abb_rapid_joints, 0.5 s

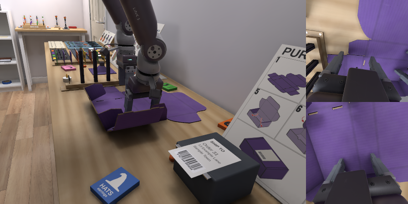R joints -12 61 20 70 31 29 -106, 513 -38 18, 0 26 -97, 100 1 0, 80. L joints -3 60 13 75 6 33 -4, 526 152 42, -2 -6 -100, -3 -100 6, 80. Torso joints 812. Base. Camera 267 -589 318, 42 81 -40, 90 -44 6
T_ROB_R: MoveAbsJ [-11.6,60.9,19.8,70.3,30.8,29.5,-106.0], vmax, fine, tool0;
T_ROB_R: g_MoveTo 80.5;
T_ROB_L: MoveAbsJ [-2.9,60.2,13.1,75.0,6.2,32.9,-4.4], vmax, fine, tool0;
T_ROB_L: g_MoveTo 79.9;
Set_torso [811.7];
Set_base [0.0,0.0,0.0];

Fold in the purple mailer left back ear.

T_ROB_R: MoveAbsJ [-11.6,62.1,20.5,69.4,32.2,28.2,-107.5], vmax, fine, tool0;
T_ROB_R: g_MoveTo 80.4;
T_ROB_L: MoveAbsJ [-3.4,66.1,12.3,69.5,6.7,32.5,-1.4], vmax, fine, tool0;
Set_torso [810.8];
Set_base [-0.1,0.0,0.0];
